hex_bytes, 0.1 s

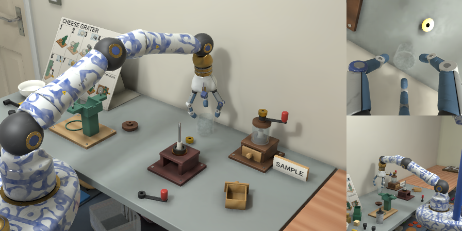R 113 763 1452, 8 99 7, -83 3 56, 74, tips 0 -45 146, 39 23 146, -39 22 146. Base. Camera 1708, 0 47 88, 100 0 0

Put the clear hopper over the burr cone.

80F7FD86E8008008007BC8008158007F27F880080C7F6801800800800
